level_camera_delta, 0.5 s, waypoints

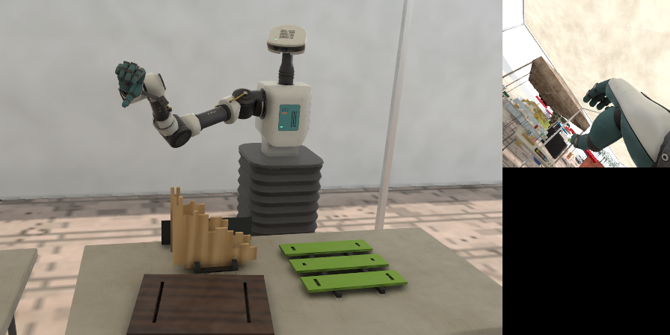R -312 175 1256, -3 31 -95, 33 -89 -30, 60, tips 15 9 125, 21 84 126, 4 85 125, -12 85 122, -27 83 111. Base. Camera 746, 1 28 96, 100 -5 0

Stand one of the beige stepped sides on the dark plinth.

R534583561560487534501t500500500i500500500m500500500r500500500l499503499 B500500500
